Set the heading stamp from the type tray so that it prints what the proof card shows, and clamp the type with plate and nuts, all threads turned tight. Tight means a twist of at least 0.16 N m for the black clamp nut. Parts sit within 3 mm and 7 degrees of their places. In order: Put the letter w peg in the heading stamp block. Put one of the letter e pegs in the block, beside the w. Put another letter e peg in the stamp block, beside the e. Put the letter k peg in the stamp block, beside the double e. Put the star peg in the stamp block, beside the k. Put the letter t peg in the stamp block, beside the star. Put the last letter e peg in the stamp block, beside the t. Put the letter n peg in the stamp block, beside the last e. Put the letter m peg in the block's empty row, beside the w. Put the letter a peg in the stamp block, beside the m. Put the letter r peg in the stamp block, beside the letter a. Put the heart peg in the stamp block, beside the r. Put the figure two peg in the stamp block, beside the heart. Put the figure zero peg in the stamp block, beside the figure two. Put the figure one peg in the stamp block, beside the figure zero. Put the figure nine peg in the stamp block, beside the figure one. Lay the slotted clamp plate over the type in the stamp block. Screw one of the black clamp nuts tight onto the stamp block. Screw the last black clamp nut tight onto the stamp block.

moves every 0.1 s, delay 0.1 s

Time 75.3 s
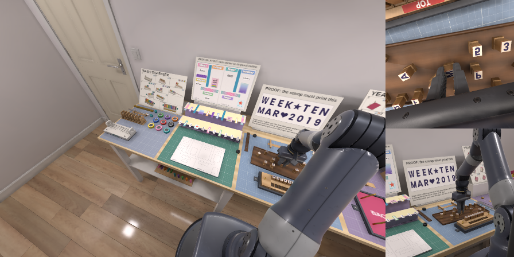C546 R625669339500600500405500533014e585551292

R500499499
R500493499
R499486499
R499475499500499500500
R500468498500497500500
R500474491500491500500
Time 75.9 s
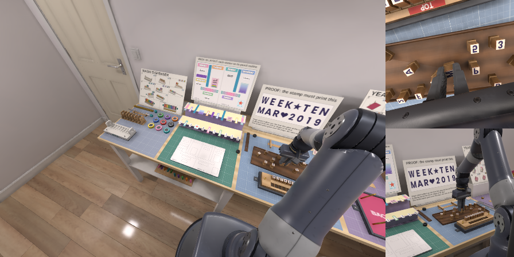C546 R625663338500600500405500532014e583549290

R500484483500483500500
R501492473500472500500
R502497464500463500500
R502500459500456500500
R502500456499452500500
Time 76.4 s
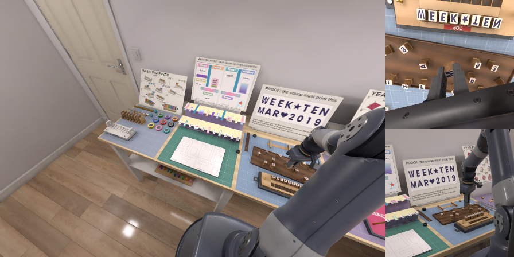C546 R626655327500600500400500491014e580542280

R502499455499452499500
R502499455500452499500
R501500461500458500500
R501501470499467500500
R500503480499477499500
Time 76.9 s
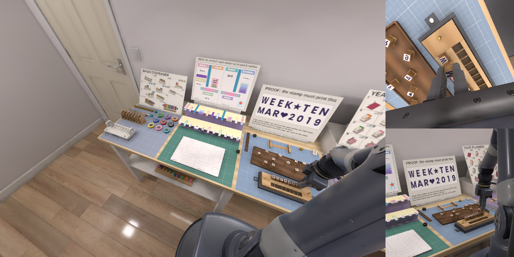C546 R627655305500600501442501419014e578536269

R500506489500487499500
R501508495500495500500
R500509498
R500506500
hold
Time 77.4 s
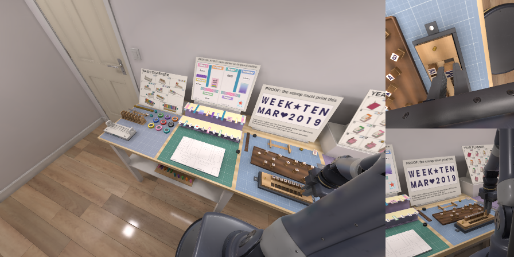C546 R627658298500600500463500407014e579537267

hold
hold
R500501500
R500503500
R500505499
R500505499
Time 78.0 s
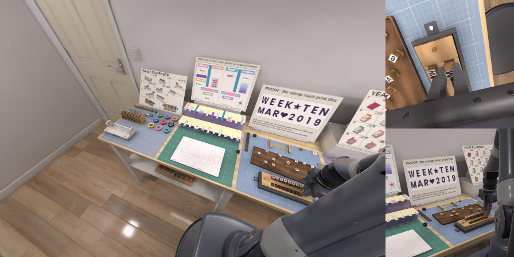C546 R627660299500600500462500407014e580537268

R500505500
R500505500
R499505500
R499505499
R500505499
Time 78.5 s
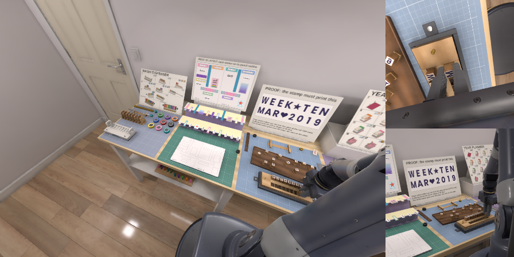C546 R627663299500600500462500407014e582538269

hold
R500500500
hold
hold
R500500500500500500510
hold
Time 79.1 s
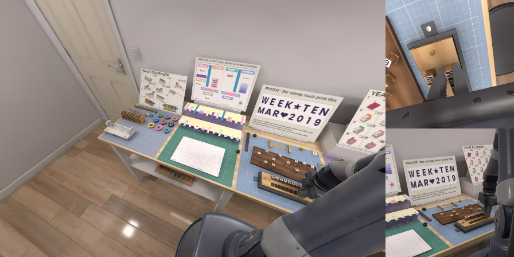C546 R627664298500600500462500407014e583539270

hold
hold
R500497499
R500491499
R500486501500501500500
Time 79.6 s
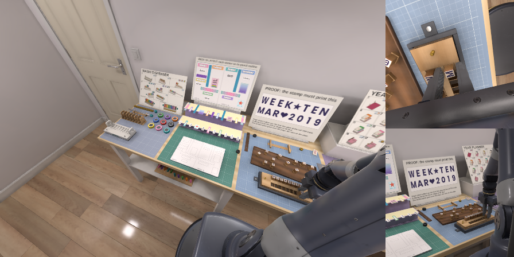C546 R627664298500600500462500407024e583539269

R501486504500505500500
R503488509500512500500
R508493518500523500500
R512498527500535500500
R515500534500544501500
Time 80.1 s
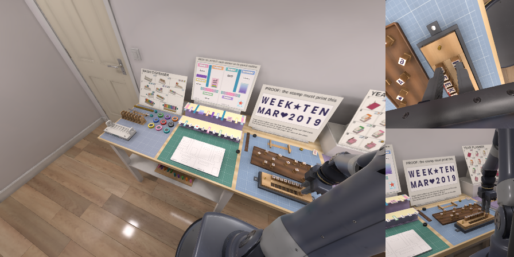C546 R633656307500600500444500417024e584537274

R517500539500550500500
R517500541501552500500
R516501537501547500500
R513504529501538500500
R508507519500526500500
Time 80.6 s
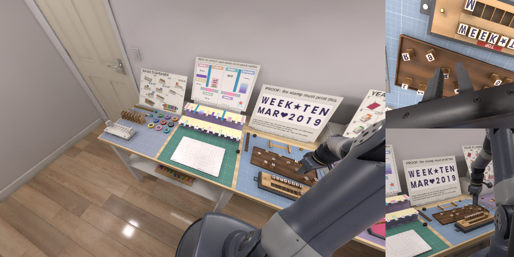C546 R638658323500600500400500491024e587546281

R504510510500514500500
R501510503501505500500
R500506500501501500500
hold
hold
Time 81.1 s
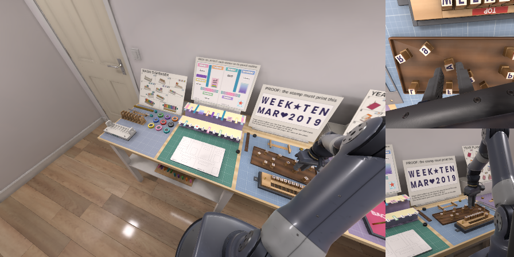C546 R640663329500600500401500516024e591550285

hold
R500499500
R501499501
R501500501
R500505501
R500510500
R500513500
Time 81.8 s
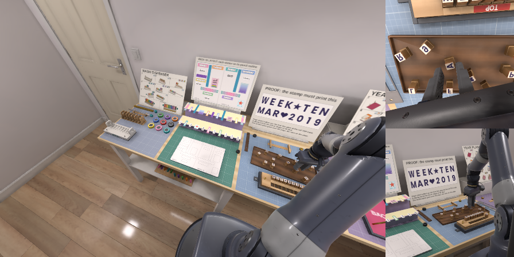C546 R641663330500600500401500516024e591551286

R499514499500500500476
R499509500
hold
hold
R500498499
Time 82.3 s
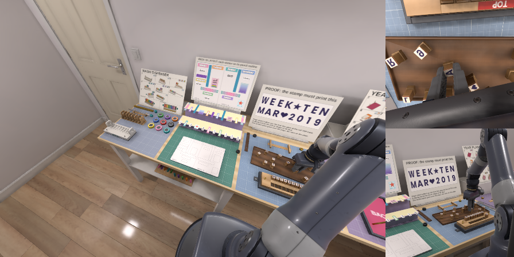C546 R641669330500600500401500516014e593554288

R500492499
R500484499
R499474498500499500500
R498468497500497500500
R494474491500489500500
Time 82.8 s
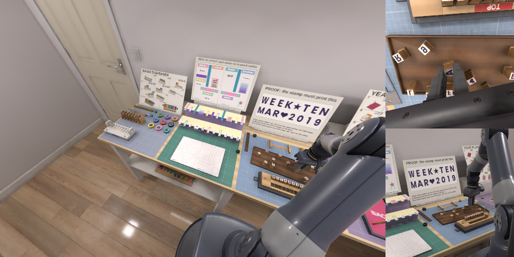C546 R641662329500600500401500515014e591551285

R489487483500479500500
R483494473500466500500
R479498466500456500500
R476499462499451499500
R475500461499449499500
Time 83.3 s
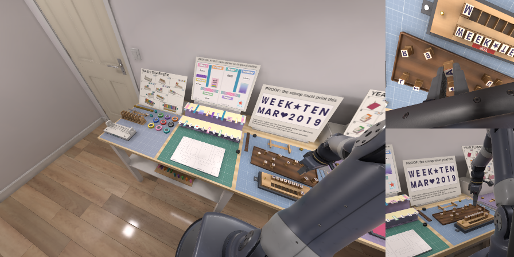C546 R634655319500600501406500467014e584542277

R477500464500453500500
R481500470500460500500
R488502479499473500500
R493506488499484500500
R497509495
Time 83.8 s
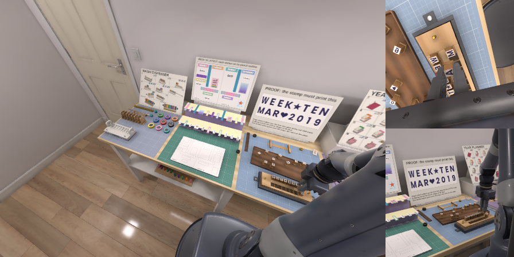C546 R627654306500600500455501410014e579534272

R499509499500498500500
R499506500
hold
hold
hold
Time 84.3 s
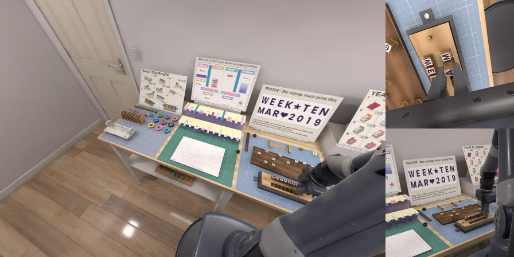C546 R622659301500600500462500407014e577536268

R501501499
R501503498
R501504499
R500504499
R500504499
R500505499
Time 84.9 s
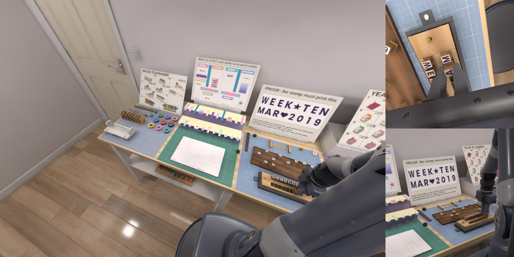C546 R622661300500600500462500407014e578536269

R500505500
R500504500
R500504500
R500504500
R499503500
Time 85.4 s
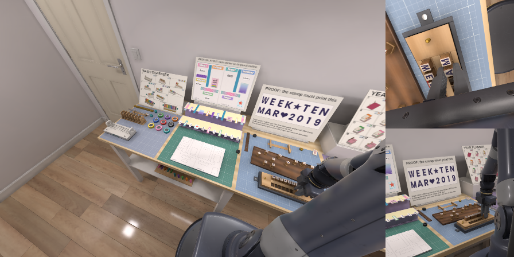C546 R622663300500600500462500407014e580538270

R499501499
R500500499
hold
hold
R500500500500500500510
hold
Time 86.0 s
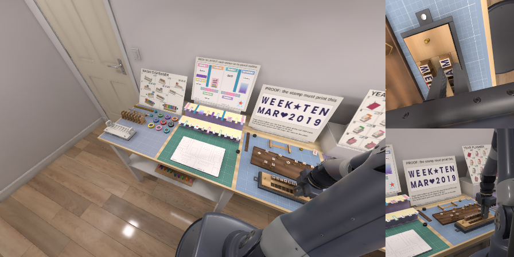C546 R622664300500600500462500407014e580538270

hold
hold
R500496499
R499491499
R501487500500499500500
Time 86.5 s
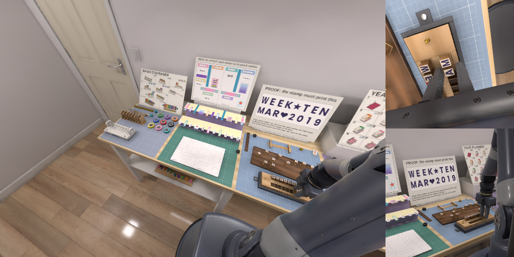C546 R622664300500600500462500407024e580538270

R504485502
R512488505500497500500
R522494510500493500500
R534498515500490500500
R544500520500487500500
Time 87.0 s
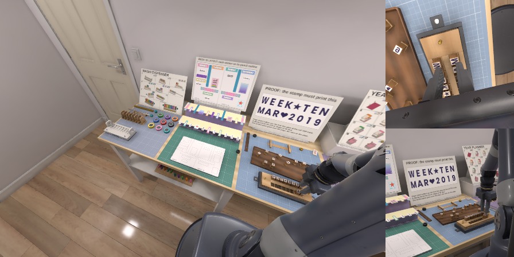C546 R632656307500600500467500406024e584536274

R549500522500486500500
R549500521500486500500
R541502518500488499500
R530506514501491499500
R518509508501495500500
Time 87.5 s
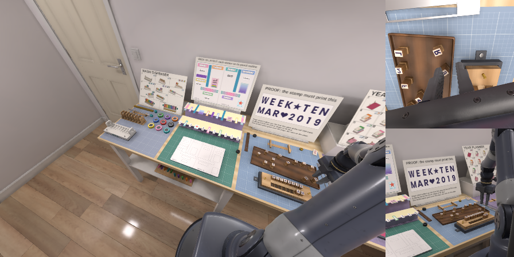C546 R652658313500600500492499400024e595549277

R508510503500498500500
R502508501
hold
hold
hold
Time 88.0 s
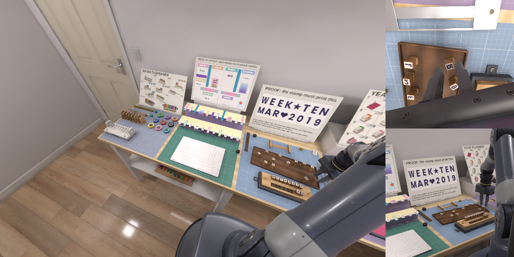C546 R657663316500600500497500400024e599554279

hold
hold
hold
R499499499
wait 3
R499503499
R499506499
R499510500
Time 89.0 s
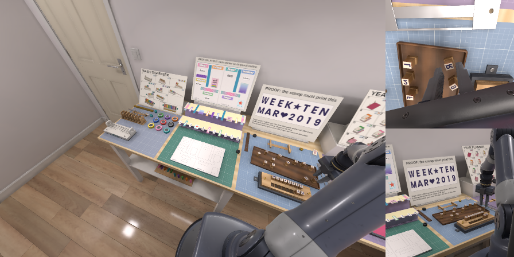C546 R657664316500600500497500400024e599554279

R499512500
R499511500
R500507499500500499476
R500503499
hold
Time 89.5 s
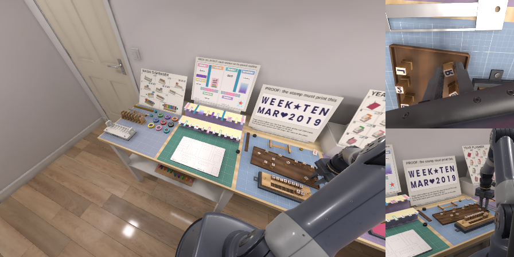C546 R657669316500600500497500400024e601556281

hold
hold
hold
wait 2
R499498500
R499493500
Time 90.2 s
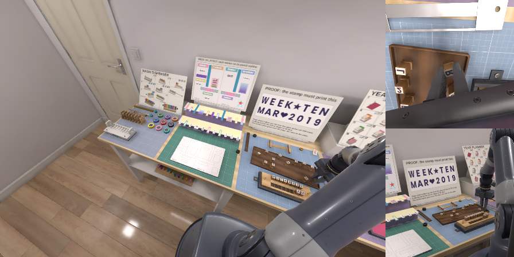C546 R657669316500600500497500400014e601556281

R499485499
R499475499
R497469499500501500500
R489475496500503500500
R479484492500505501500
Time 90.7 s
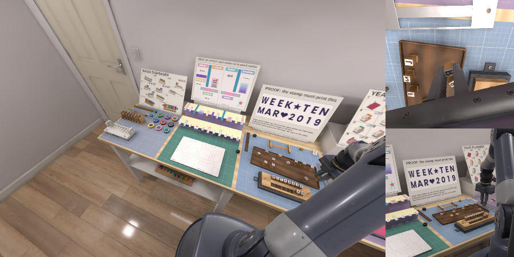C546 R656659316501600500496500400014e597551278

R466493488500508501500
R455498484500512500500
R448500481500513500500
R446500480500514500500
R452499482500512501500
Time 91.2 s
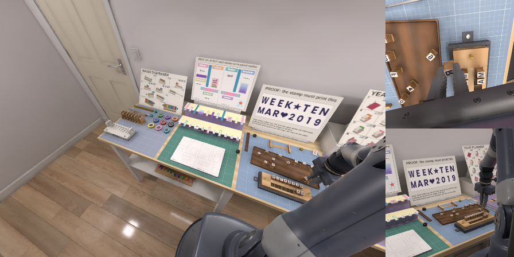C546 R637655309501600500478500402014e584540272

R460500485500510501500
R473503491500507501500
R486506495500504500500
R495509498
R498509499
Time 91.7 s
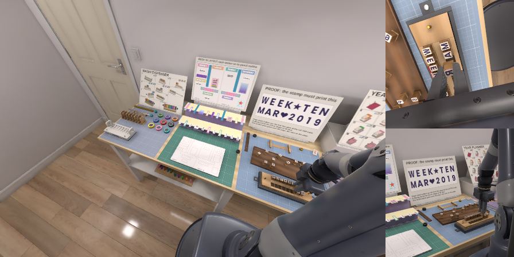C546 R622655307501600500462500408014e577533272

R500506500
hold
hold
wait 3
R501500500
hold
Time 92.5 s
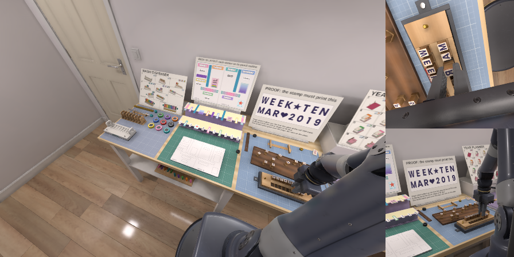C546 R618659302501600500462500407014e575535268

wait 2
R500501499
R501503498
R501505498
R500505499
R500505500
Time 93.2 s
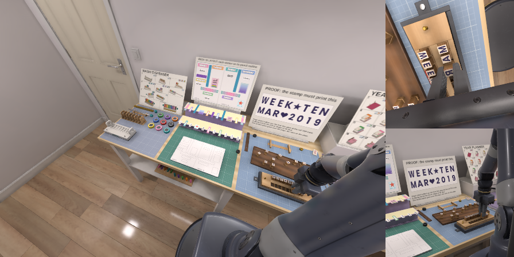C546 R618660302500600500462500407014e576536269

R500505500
R500505500
R500505500
R500505500
hold
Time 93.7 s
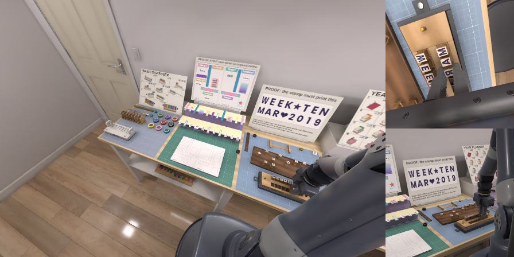C546 R619663302500600500462500407014e578537271

R500500499
hold
hold
R500500499500500501510
hold
R500500500
